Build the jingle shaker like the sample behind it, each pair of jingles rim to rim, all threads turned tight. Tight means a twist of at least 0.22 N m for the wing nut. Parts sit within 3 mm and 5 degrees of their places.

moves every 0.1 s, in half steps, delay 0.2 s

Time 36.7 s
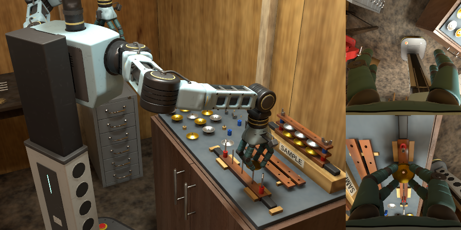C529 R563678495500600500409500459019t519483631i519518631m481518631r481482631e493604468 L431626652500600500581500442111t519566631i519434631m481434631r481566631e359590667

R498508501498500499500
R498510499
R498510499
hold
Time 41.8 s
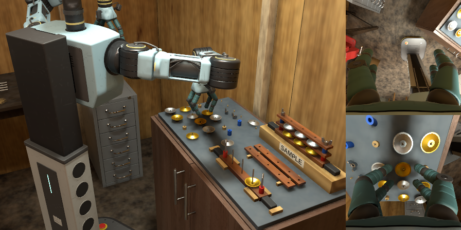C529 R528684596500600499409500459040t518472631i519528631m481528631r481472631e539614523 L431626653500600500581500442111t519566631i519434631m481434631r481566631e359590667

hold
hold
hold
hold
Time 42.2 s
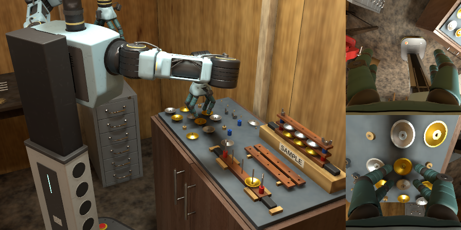C529 R527687597500600500409500459040t518472631i519528631m481528631r481472631e539615524 L431626652500600500581500442111t519566631i519434631m481434631r481566631e359590667

hold
R501500498
hold
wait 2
R499518498
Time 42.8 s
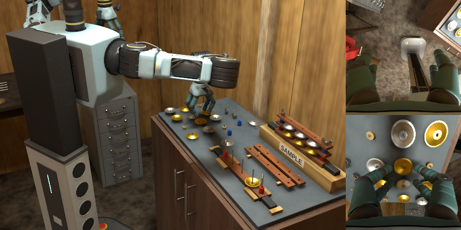C529 R527688597500600500409500459040t518472631i519528631m481528631r481472631e539615524 L431626652500600500581500442111t519566631i519434631m481434631r481566631e359590667

R499536498
R499546498
R498542499
R498528499
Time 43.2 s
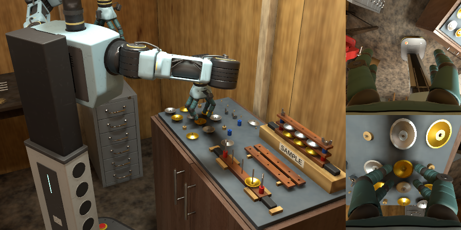C529 R527693597500600500409500459040t518472631i519528631m481528631r481472631e539617524 L431626652500600500581500442111t519566631i519434631m481434631r481566631e359590667

R498512499
hold
hold
Rt500505500i500495500m500495500r500505500
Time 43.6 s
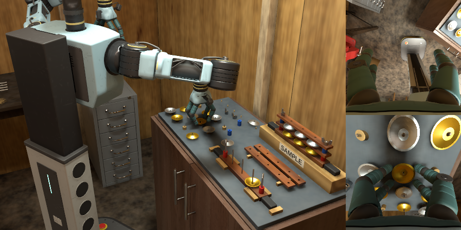C529 R527696597500600500409500459040t518472631i519528631m481528631r481472631e539618525 L431626652500600500581500442111t519566631i519434631m481434631r481566631e359590667

hold
Rt500505500i500495500r500505500
Rt500505500i500495500m500496500r500505500
Rt500505500i500495500m500496500r500505500
Rt500505500i500495500m500496500r500505500
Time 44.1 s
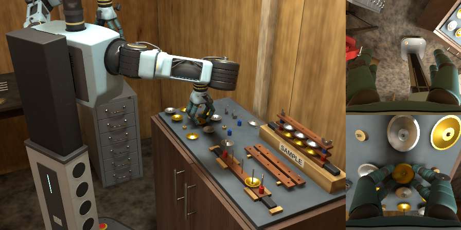C529 R527696597500600500409500459029t518478631i519523631m481523631r481477631e539618525 L431626652500600500581500442111t519566631i519434631m481434631r481566631e359590667

Rt500499500i500501500m500496500r500505500
Rm500496500r500505500
Rm500495500r500505500
Rr500505500
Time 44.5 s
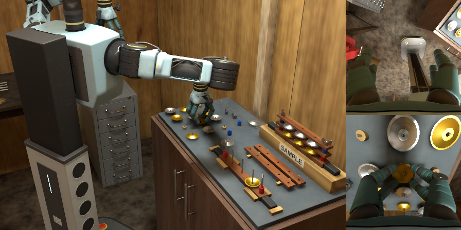C529 R527696597500600500409500459026t518479631i519521631m481519631r481482631e539618525 L431626652500600500581500442111t519566631i519434631m481434631r481566631e359590667

Rt500502499i500497499m500498499r500503499
Rt500506499i500492498m500493498r500508497
Rt500509498i500487497m500488496r500513495
Ri500487496m500487495r500514494
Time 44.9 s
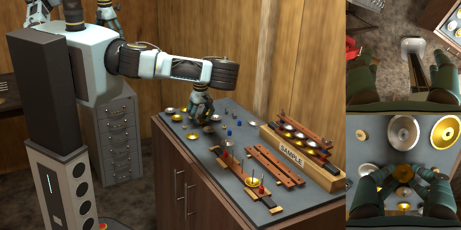C529 R527696597500600500409500459024t518480630i519520630m481518631r481483632e539618525 L431626652500600500581500442111t519566631i519434631m481434631r481566631e359590667

R499498498
R499484498t500506498
R499460498
R500422492
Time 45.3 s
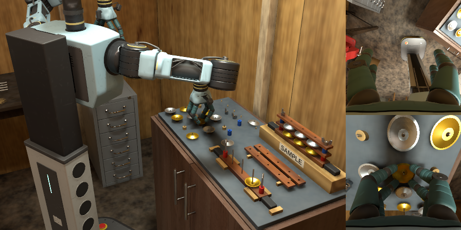C529 R527696597500600500409500459021t519482630i519519630m481518631r481483631e539618525 L431626653500600500581500442111t519566631i519434631m481434631r481566631e359590667

R506394479
R517396444
R530416409
R540448378
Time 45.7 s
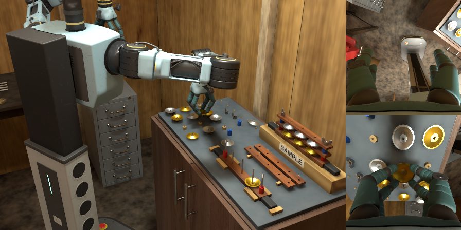C529 R528682595500600501409501459021t519482630i519519630m481518631r481483631e539615521 L431626653500600500581500442111t519566631i519434631m481434631r481566631e359590667

R544474363
R546490355
R546496355
R546496355e406486393
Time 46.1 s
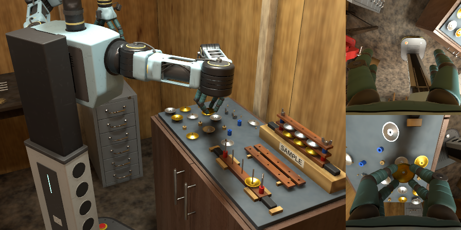C529 R535673574500600501409501459021t519482630i519519630m481518631r481483631e532610501 L431626652500600500581500442111t519566631i519434631m481434631r481566631e359590667

R546498355e402492408
R546498355
R547498353
R547498353
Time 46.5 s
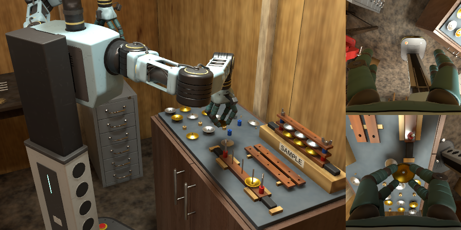C529 R545673545500600501409500459021t519482630i519519630m481518631r481483631e511607477 L431626652500600500581500442111t519566631i519434631m481434631r481566631e359590667

R547498353e425492464
R542502362e439500474
R538508378
R525522413
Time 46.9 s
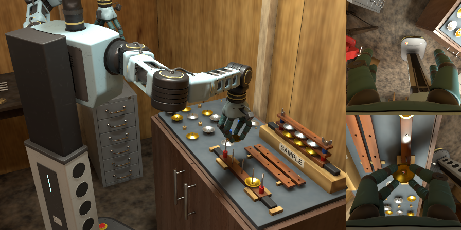C529 R552673523500600501409500459021t519482630i519519630m481518631r481483631e499605471 L431626652500600500581500442111t519566631i519434631m481434631r481566631e359590667

R513532450
R504526478
hold
R499502498498500499500
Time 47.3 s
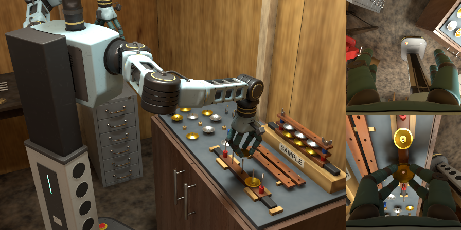C529 R556677509500600501409500459021t519482630i519519630m481518631r481483631e494605469 L431626652500600500581500442111t519566631i519434631m481434631r481566631e359590667

hold
hold
hold
R498502501
R498506501
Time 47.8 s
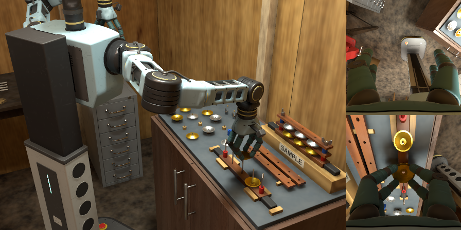C529 R557678509500600500409500459021t519482630i519519630m481518631r481483631e494605469 L431626652500600500581500442111t519566631i519434631m481434631r481566631e359590667

R498508501
R498510499
R498510499
R496510499
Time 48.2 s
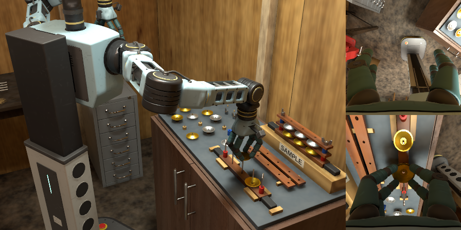C529 R557679509500600500409500459021t519482630i519519630m481518631r481483631e494605469 L431626652500600500581500442111t519566631i519434631m481434631r481566631e359590667

hold
hold
hold
R498514499
